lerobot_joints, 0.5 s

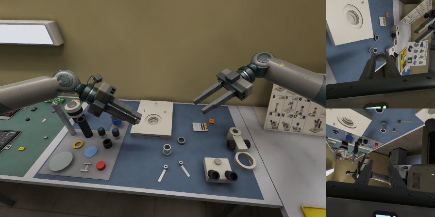R joints 84 44 -80 90 -34 76 -77, 557 -94 240, -41 79 -45, -89 -46 0, 46. L joints 81 63 -82 116 123 -50 42, 529 150 178, 2 -80 -60, 2 -60 80, 28. Torso joints 599. Base. Camera 140 8 578, 75 7 -66, 9 -100 0
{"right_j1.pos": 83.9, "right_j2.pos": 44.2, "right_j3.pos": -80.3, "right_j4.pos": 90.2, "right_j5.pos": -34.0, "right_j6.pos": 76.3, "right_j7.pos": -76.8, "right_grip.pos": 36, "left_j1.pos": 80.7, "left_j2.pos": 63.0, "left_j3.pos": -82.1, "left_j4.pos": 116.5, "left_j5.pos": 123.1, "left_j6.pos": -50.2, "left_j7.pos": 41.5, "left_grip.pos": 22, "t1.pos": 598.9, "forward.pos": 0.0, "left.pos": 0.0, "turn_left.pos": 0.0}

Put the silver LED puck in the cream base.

{"right_j1.pos": 63.4, "right_j2.pos": 47.6, "right_j3.pos": -69.1, "right_j4.pos": 100.9, "right_j5.pos": -21.9, "right_j6.pos": 40.6, "right_j7.pos": -84.2, "right_grip.pos": 36, "left_j1.pos": 59.7, "left_j2.pos": 44.5, "left_j3.pos": -63.1, "left_j4.pos": 101.7, "left_j5.pos": 147.2, "left_j6.pos": -40.5, "left_j7.pos": 14.9, "left_grip.pos": 0, "t1.pos": 600.0, "forward.pos": 0.0, "left.pos": 0.1, "turn_left.pos": 0.0}
